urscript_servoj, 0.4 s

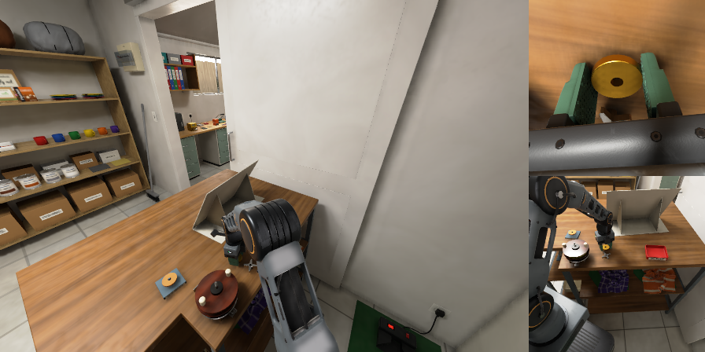R joints -2 31 102 0 46 -49, 541 11 868, 0 -1 -100, 77 -64 0, 44. Torso joints 451. Base. Camera 46 127 1511, 80 -39 -46, -44 -90 1
servoj([-0.0264, 0.5461, 1.7733, -0.0081, 0.8057, -0.8474])
rq_move(136)
set_torso([0.451])
set_base([0.000, 0.000, 0.0000])

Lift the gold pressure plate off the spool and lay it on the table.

servoj([-0.0269, 0.5597, 1.7741, -0.0070, 0.7924, -0.8491])
rq_move(95)
